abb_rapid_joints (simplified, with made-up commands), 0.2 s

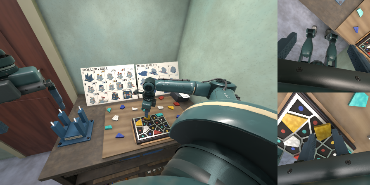R joints 44 78 -52 117 79 -88 5, 369 -367 87, 0 0 -100, 52 -85 0, 35. L joints 112 21 -85 94 -68 101 -104, 415 44 336, 0 0 -100, 0 -100 0, 110. Torso joints 408. Base. Head -41 35. Camera 96 -58 533, 62 -54 -57, -66 -75 0
T_ROB_R: MoveAbsJ [43.8,77.6,-51.8,116.8,78.7,-87.5,4.8], v10, fine, tool0;
T_ROB_R: g_MoveTo 35.3;
T_ROB_L: MoveAbsJ [112.4,21.2,-84.8,93.6,-68.0,101.4,-104.4], v10, fine, tool0;
T_ROB_L: g_MoveTo 110.0;
Set_torso [407.9];
Set_base [0.0,0.0,0.0];
Set_head [-41.0,35.0];

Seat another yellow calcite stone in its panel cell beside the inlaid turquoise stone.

T_ROB_R: MoveAbsJ [43.1,75.9,-52.2,115.9,77.1,-87.1,11.3], v60, fine, tool0;
T_ROB_R: g_MoveTo 52.3;
Set_base [0.1,0.0,0.0];
